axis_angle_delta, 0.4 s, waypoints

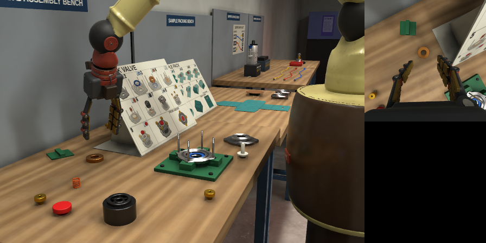R 737 23 108, 21 -30 -93, -72 -70 6, 72. Base. Camera 424 966 390, 8 -96 -26, -100 -8 0

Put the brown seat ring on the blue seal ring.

position: 3.5 -3.3 -5.3; rotation: 0.77 0.59 0.24 21.7
base: 0.0 0.0 0.0
